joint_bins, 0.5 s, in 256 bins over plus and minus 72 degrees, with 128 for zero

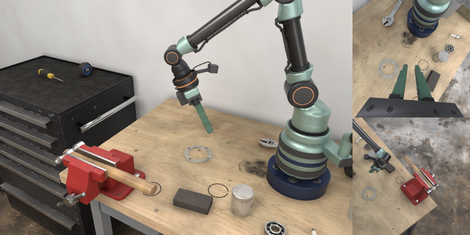R joints 23 13 115 77 -14, 252 -107 165, -39 17 -90, 17 98 11, 20. Camera 517 614 618, -20 -85 -48, -97 23 -1

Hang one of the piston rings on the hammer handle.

105 166 123 117 151 63
